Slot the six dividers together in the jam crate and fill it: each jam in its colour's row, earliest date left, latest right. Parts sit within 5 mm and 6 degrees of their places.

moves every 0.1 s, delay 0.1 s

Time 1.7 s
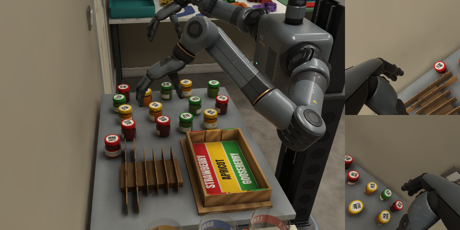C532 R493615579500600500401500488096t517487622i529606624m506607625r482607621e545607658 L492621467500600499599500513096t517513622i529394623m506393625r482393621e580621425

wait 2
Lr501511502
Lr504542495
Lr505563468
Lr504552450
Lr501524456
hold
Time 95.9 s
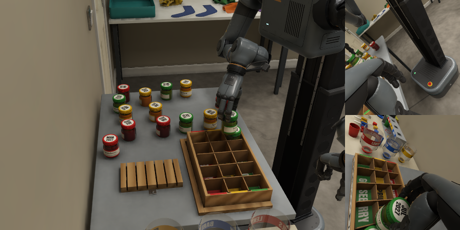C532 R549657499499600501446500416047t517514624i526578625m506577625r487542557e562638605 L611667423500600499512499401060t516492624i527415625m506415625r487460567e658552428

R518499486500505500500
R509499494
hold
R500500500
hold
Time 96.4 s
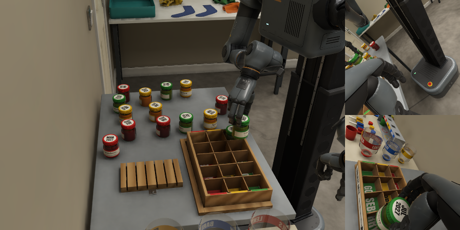C532 R558657492499600501439500421047t517514624i526578625m506577625r487542557e567640596 L611667423500600499512499401060t516492624i527415625m506415625r487460567e658552428

R500500500
R500506501
R500515501
R500522501t501521496m500490497r500501499
R500525501
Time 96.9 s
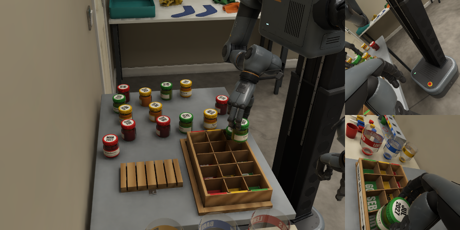C532 R558660492499600501439500420047t517514624i526578625m506577625r487542557e567640597 L611667423500600499512499401060t516492624i527415625m506415625r487460567e658552428

R500526500
R500526500
R500523500e499499505
R500519500e498499503
R500514500e500500502
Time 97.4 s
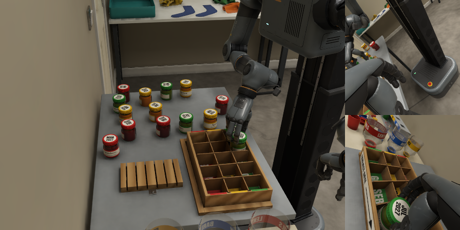C532 R558676492498600501440500420047t516514624i526578625m506577625r486543556e568640601 L611667423500600499512499401060t516492624i527415625m506415625r487460567e658552428

R500510501e501500501
R500505501500501500500e501500501
hold
hold
hold
Rt501511499i500495500m500495499
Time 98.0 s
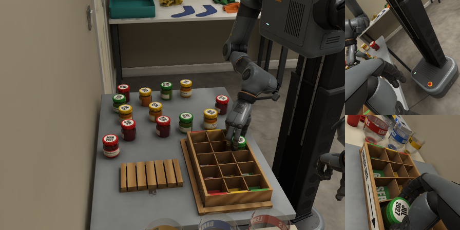C532 R558679492499600501439500421047t516514623i526578624m506577624r486543556e569640601 L611667423500600499512499401060t516492624i527415625m506415625r487460567e658552428

R500500500t500501500i500501500m500500501
Rt500499500m500501500
Rt500499500i500502500m500502500
Rt500499500i500502500m500502500
Rt500498500i500503500m500503500
Rt500496500i500504500m500505500r500498504
Rr500499505
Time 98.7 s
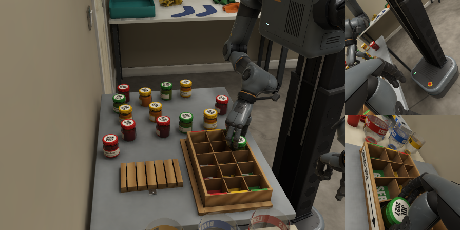C532 R558679492499600501439500421053t516511624i527581625m506580625r486543556e569640601 L611667423500600499512499401060t516492624i527415625m506415625r487460567e658552428

R500498500t501499500r500499505
R500492500r500499506
R499485501m500501500
R491480502r500499504
R482478504t500498500i500502500m500503500
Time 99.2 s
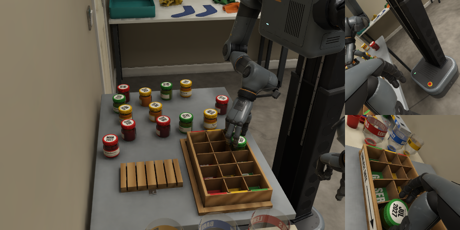C532 R558676492499600501439500421059t517509624i527584625m506584625r487541564e568640601 L611667423500600499512499401060t516492624i527415625m506415625r487460567e658552428

R468484509m500502500
R456491513r500500501
R451496516
R451499517e479490517
R452500518
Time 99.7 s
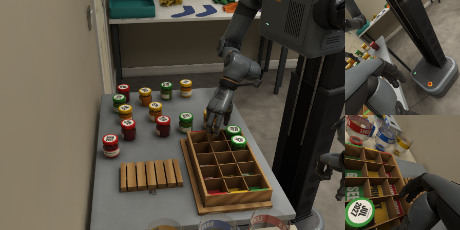C532 R539669497499600501439500421063t517507624i527586625m506586625r487540567e561637605 L611667423500600499512499401060t516492624i527415625m506415625r487460567e658552428

R453501520
R454501521
R454500522
R455500524
R456500526
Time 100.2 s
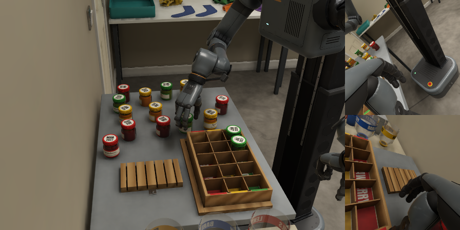C532 R515669507499600501439500421063t517507624i527586625m506586625r487540567e551631614 L611667423500600499512499401060t516492624i527415625m506415625r487460567e658552428

R457500527
R457500528e486483517
R458501529
R459501530
R460500532
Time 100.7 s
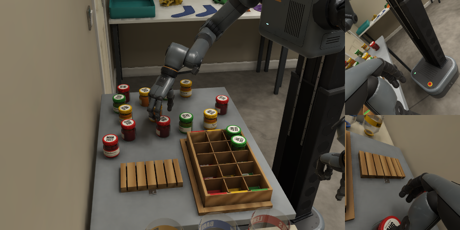C532 R488669523499600501439500421063t517507624i527586625m506586625r487540567e544623623 L611667423500600499512499401060t516492624i527415625m506415625r487460567e658552428

R461500534
R462500534
R463500535
R464500536
R465501538
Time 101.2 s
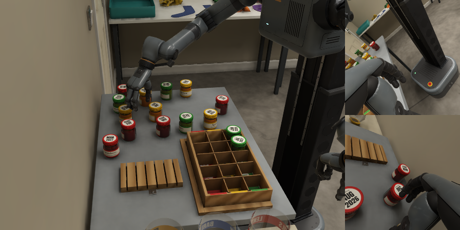C532 R469669540499600501439500421063t517507624i527586625m506586625r487540567e539614629 L611667423500600499512499401060t516492624i527415625m506415625r487460567e658552428

R467502539
R468502539
R471505538
R474507535
R480506527499500500500
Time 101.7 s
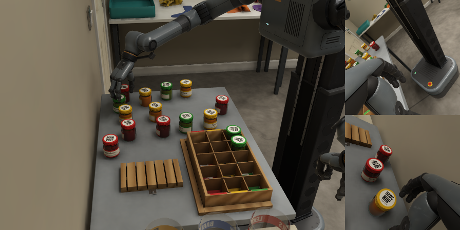C532 R449671563499600501439500421063t517507624i527586625m506586625r487540567e535607632 L611667423500600499512499401060t516492624i527415625m506415625r487460567e658552428

R487505518
R494503509
hold
hold
R500507502
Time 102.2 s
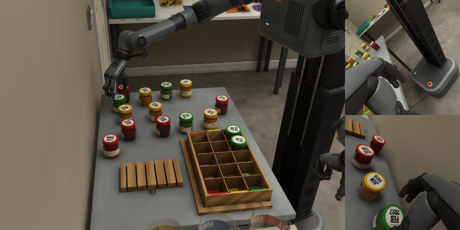C532 R442673572499600500439499421063t517507624i527586625m506586625r487540567e534606632 L611667423500600499512499401060t516492624i527415625m506415625r487460567e658552428

R500514504
R500517503
R500515501t500503500i500497500m500497500
R500510500t500509500i499492500m500492500
R500505500t500512500i499488500m500488500
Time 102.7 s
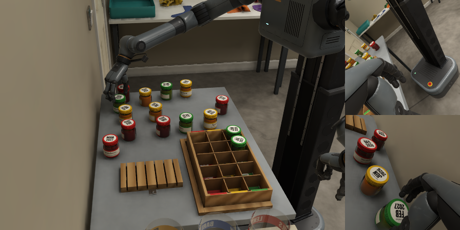C532 R442679573500600500439500421063t517507624i527586625m506586625r487540567e534608630 L611667423500600499512499401060t516492624i527415625m506415625r487460567e658552428

R500502500t500512500i499488500m500488500
Rt500502500i500499500m500500499
Rt501510499i500497499m500498498r500500498
Rt502518498i500494499m500495498r500500497
Rt502519497i499491499m500492498
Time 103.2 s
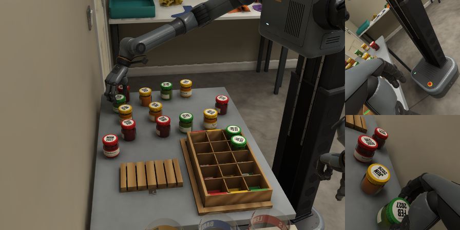C532 R442681572499600500439500421048t517514624i526579625m506579624r487541566e534609629 L611667423500600499512499401060t516492624i527415625m506415625r487460567e658552428

Rt502520497i499488499m500489498r500500497
R501495500r500500497
R501487500r500500497
R500473499i499488498r500500497
R501461498
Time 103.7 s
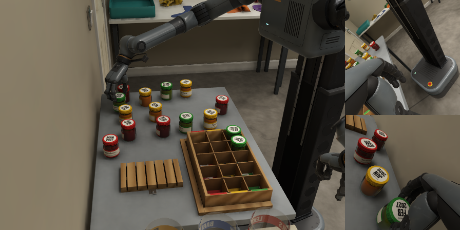C532 R443677573500600500439500421047t517515624i526579625m506578625r487541561e534608630 L611667423500600499512499401060t516492624i527415625m506415625r487460567e658552428

R507455491r500501497e500482516
R515456481
R522466471
R528480463r500501498
R533492459
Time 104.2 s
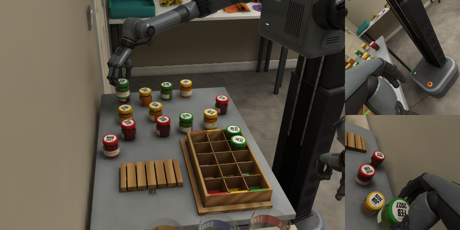C532 R450657563499600500439499421047t517515624i526578625m506578625r487542558e534601637 L611667423500600499512499401060t516492624i527415625m506415625r487460567e658552428

R534498459
R535499460500500500500
R536500461
R537500461
R538500462
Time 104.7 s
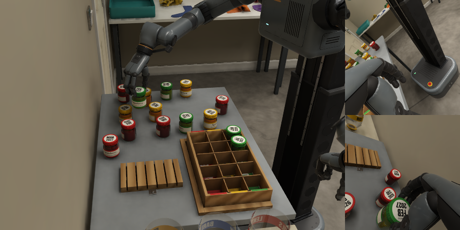C532 R467656543499600500439499421047t517515624i526578625m506578625r486542556e536607634 L611667423500600499512499401060t516492624i527415625m506415625r487460567e658552428

R539499463
R539499464500499500500
R539499464
R540500465
R541500466
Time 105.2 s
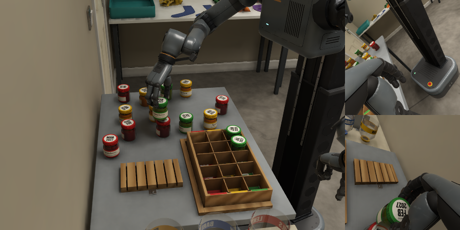C532 R488656522499600500439499421047t517515624i526578625m506578625r486542556e538617625 L611667423500600499512499401060t516492624i527415625m506415625r487460567e658552428

R542499467
R543499468
R543500469
R543500469
R544499470
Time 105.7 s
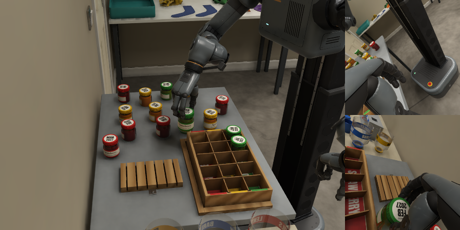C532 R514657502499600500439499421047t517515624i526578625m506578625r486542556e541626611 L611667423500600499512499401060t516492624i527415625m506415625r487460567e658552428

R545499471
R545500472e508509470
R546500473e509507470
R546500474e512507469
R545500475e513507470
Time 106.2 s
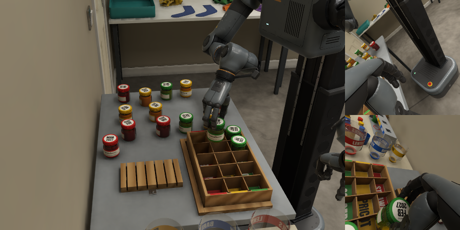C532 R537657488498600500439499421047t517515624i526578625m506578625r486542556e546632595 L611667423500600499512499401060t516492624i527415625m506415625r487460567e658552428

R544499477e514506471
R538499482e513504475
R527499488e510502483
R516499493e506500490
hold
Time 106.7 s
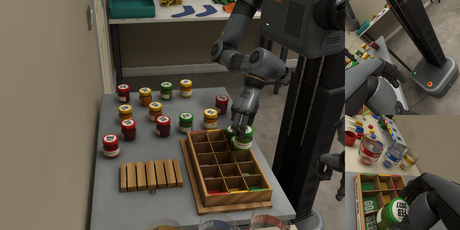C532 R559657476498600500439499421047t517515624i526578625m506578625r486542556e553634581 L611667423500600499512499401060t516492624i527415625m506415625r487460567e658552428

hold
hold
hold
hold
R501510501500500499500
R501521501499500498500
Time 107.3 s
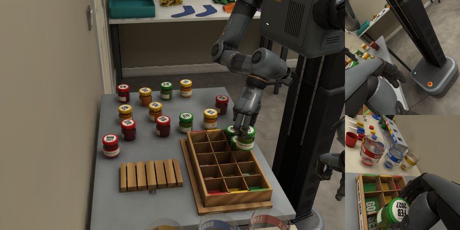C532 R560657476499600500439499421047t517515624i526578625m506578625r486542556e554634581 L611667423500600499512499401060t516492624i527415625m506415625r487460567e658552428

R500528501
R500530500
R500531500
R500528500
R500521500e500501503
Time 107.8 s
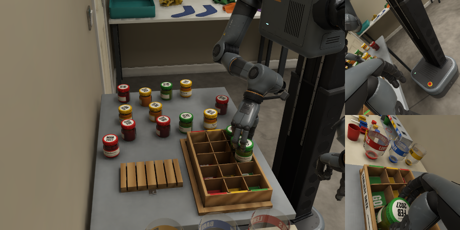C532 R560670476500600499439500420047t517515624i526578625m506578625r486542556e556636585 L611667423500600499512499401060t516492624i527415625m506415625r487460567e658552428

R500514501e499500502
R500507501e500500501
hold
hold
hold
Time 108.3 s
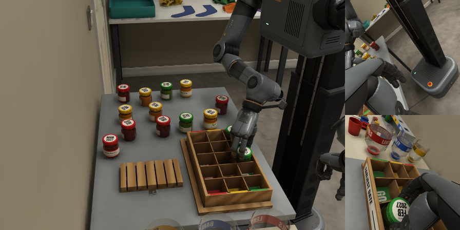C532 R560679476500600499439499420047t517515624i526578625m506578625r486542556e556636585 L611667423500600499512499401060t516492624i527415625m506415625r487460567e658552428

Rt501511498i500494499m500495499
R500501500500501500500t501500500i500500501m500499500
Rt500499500i500501500m500501500
R500500501500500500500t500499500i500502500m500502500
Rt500499500i500502500m500502500
R500500500t500498500i500503500m500503500
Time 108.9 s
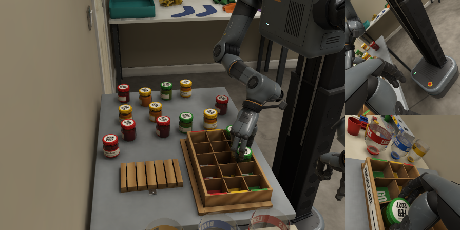C532 R560679476500600499439499421050t517512624i527580625m506579625r486542556e556636585 L611667423500600499512499401060t516492624i527415625m506415625r487460567e658552428

Rt500495500i500505500m500505500r500499504
R500499500t500496500i500503500r500498506
R500493500t500498500r500498508
R500486501
R495480506r500500504
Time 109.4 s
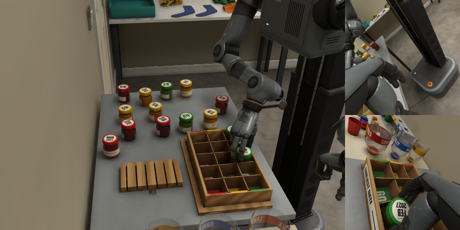C532 R560678476500600499439499421060t516508624i527585625m506584625r487540562e556636585 L611667423500600499512499401060t516492624i527415625m506415625r487460567e658552428

R488479514t500498500i500502500m500502500
R480484525
R473492535t500499500r500500501e486494535
R469497540
R468500540501500501500
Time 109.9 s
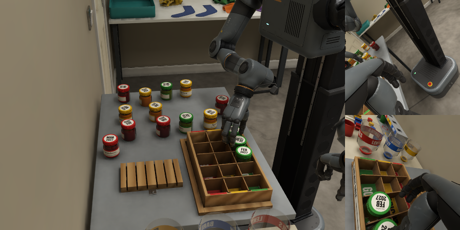C532 R552669486500600499439499421063t516507624i527586625m506586625r487540566e552635596 L611667423500600500512500401060t516492624i527415625m506415625r487460567e658552428

R469502540
R469501539e492484542
R469501539e492480541
R469502540
R469503540
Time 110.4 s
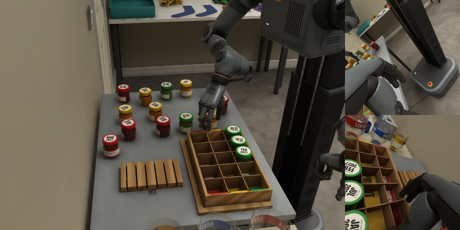C532 R536669506499600499439499421063t516507624i527586625m506586625r487540567e547627619 L611667423500600500512500401060t516492624i527415625m506415625r487460567e658552428

R469503539
R471505537
R473507533501500501500
R479507526
R486506518e498486512
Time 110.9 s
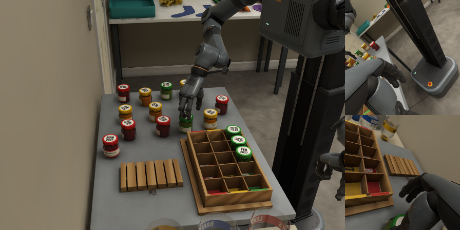C532 R519672528499600500439499421063t516507624i527586625m506586625r487540567e547614638 L611667423500600499512499401060t516492624i527415625m506415625r487460567e658552428

R493504509
hold
R500500500
hold
R500501500
R500506500
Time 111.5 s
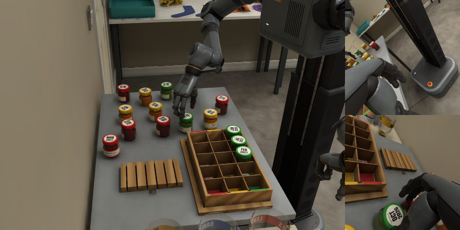C532 R513674534498600500439499421063t516507624i527586625m506586625r487540567e546610641 L611667423500600499512499401060t516492624i527415625m506415625r487460567e658552428

R500512500
R499515500
R499514500t500502500i500499500m500498500
R500510500t500507500i499494500m500492500
R500505500t500512500i499490500m500488500
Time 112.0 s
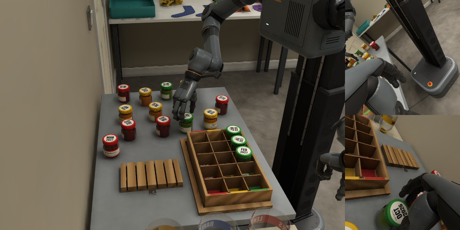C532 R513680534499600501439500421063t516507624i527586625m506586625r487540567e548613640 L611667423500600499512499401060t516492624i527415625m506415625r487460567e658552428

R500502500t500511500i499489500m500488500
Rt500497500i499489500m500497500
Rt501505499i500498499m500498499r500500499
Rt502515498i500497499m500495498r500500497
R500499501t502524497i500495499m500493498
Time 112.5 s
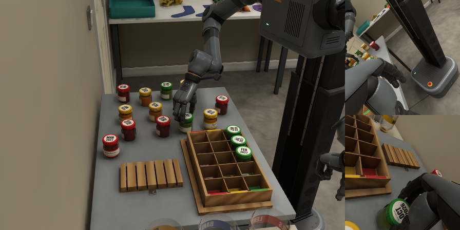C532 R513681534498600500439499421050t516510624i526576625m506577625r487540566e548613639 L611667423500600499512499401060t516492624i527415625m506415625r487460567e658552428

R500492501t502521497r500500497
R501482499t502521497i499489499m500489498r500500497
R505470492i499488498m500488497r500500497
R510463484t501520497r500500497
R517464474r500500497
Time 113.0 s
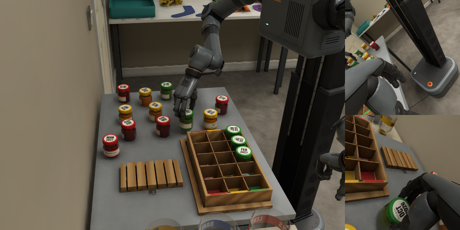C532 R514674533499600500439499421047t517514624i526578625m506578625r487540562e547612640 L611667423500600499512499401060t516492624i527415625m506415625r487460567e658552428

R523470465
R526478460i499490498r500501498e488520464
R527484458e489521458
R528488457e493521454
R529490456t503521496r500501499e496519451
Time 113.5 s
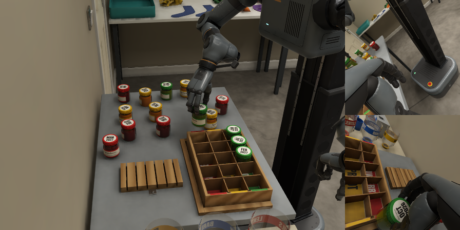C532 R525660517498600500439499421047t516514624i526578625m506577625r487541558e541620624 L611667423500600499512499401060t516492624i527415625m506415625r487460567e658552428

R529493456e498516450
R529495456
R529497456
R529498456
R529499456
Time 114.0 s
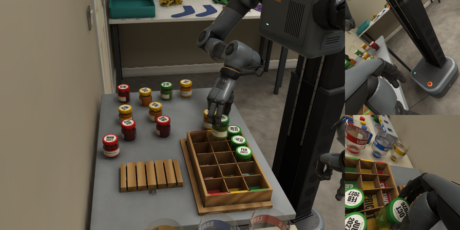C532 R541657492498600500439499421047t517514624i526578624m506577625r487542557e541629596 L611667423500600499512499401060t516492624i527415625m506415625r487460567e658552428

R528499456e509500452
R528499457e510496455
R526500460e512495459
R520500470
R514499480
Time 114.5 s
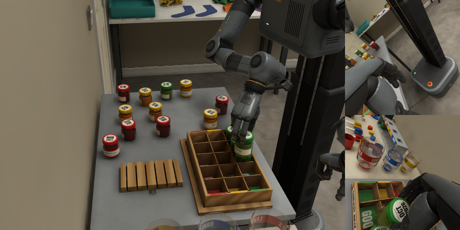C532 R558657466498600501439500421047t517514624i526578624m506577625r487542557e548628570 L611667423500600499512499401060t516492624i527415625m506415625r487460567e658552428

R506499490
R501499498
hold
hold
hold
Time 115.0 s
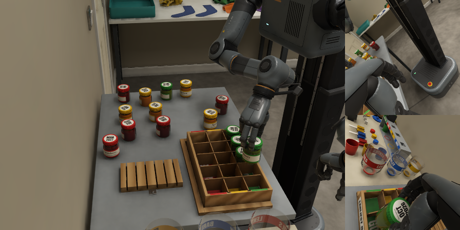C532 R562657460498600500439499421047t517514624i526578624m506577625r487542557e550627565 L611667423500600499512499401060t516492624i527415625m506415625r487460567e658552428

hold
R501507501
R501515501500500501500t501521496r500501499
R501521501
R501525501
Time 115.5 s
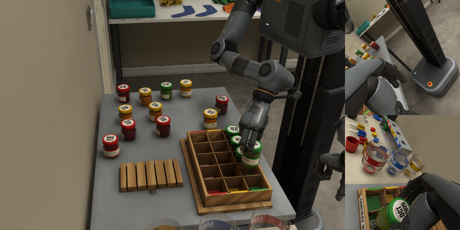C532 R562661460498600500439499421047t516514624i526578624m506577625r486543557e551628566 L611667423500600499512499401060t516492624i527415625m506415625r487460567e658552428

R500526501
R500526500e501502503
R500523500e501501502
R500519500e502501501
R501514501
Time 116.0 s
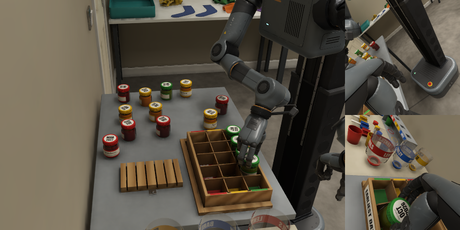C532 R562675460498600500439499421047t516514623i526578624m506577625r486543556e552630567 L611667423500600499512499401060t516492624i527415625m506415625r487460567e658552428

R501509501
R500504500
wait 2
Rt501511499i500495500m500494499
Rt500501500i500500501m500499500
Rt500499500i500501500m500501500
Rt500499500i500501500m500502500
Rt500499500i500502500m500502500
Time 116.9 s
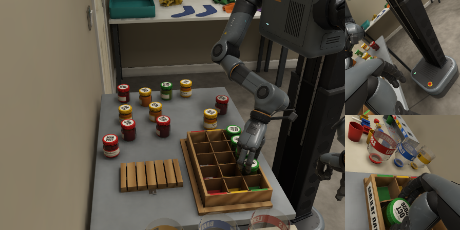C532 R562679460498600500439499421050t516512623i526579625m506578625r486543556e553630568 L611667423500600499512499401060t516492624i527415625m506415625r487460567e658552428

Rt500498500i500503500m500503500
Rt501496500i500505500m500505500r500499504
R500499500t501497500r500497506
R500493500i500502500r500498507
R499485501r500499506
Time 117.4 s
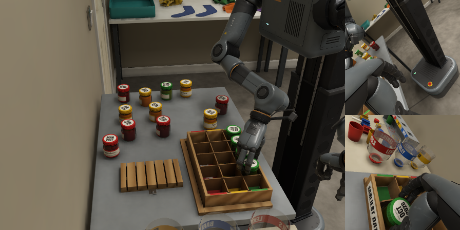C532 R562679461498600500439499421059t516509623i527584625m506584625r487542560e553630568 L611667423500600499512499401060t516492624i527415625m506415625r487460567e658552428

R492480505500502500500t500501500r500500504
R482479510500504500500t500499500i500502500m500502500r500500503
R470484518500504500500
R461490524500504500500e482498525
R458496529500504500500m500501500e482498530
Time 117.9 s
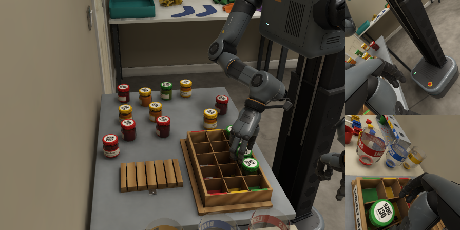C532 R555670465498600500436498423061t516508623i527586625m506586625r487540566e549630572 L611667423500600500512500401060t516492624i527415625m506415625r487460567e658552428

R458499531500504500500e484498532
R460501533500504500500e487497534
R461500534500504500500
R463500536500504500500
R465501537500504500500
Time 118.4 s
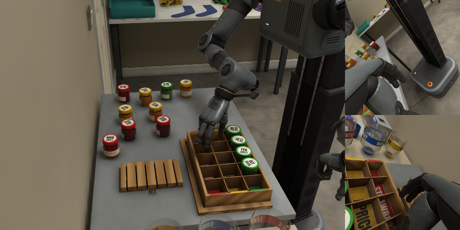C532 R532669482498600500430498429062t516508623i527586625m506586625r487540566e541628590 L611667423500600499512500401060t516492624i527415625m506415625r487460567e658552428

R466501539501504500500e494492536
R467501540501504500500e495489537
R469500542500505500500e498488538
R471500543500505500500
R474501544500504500500
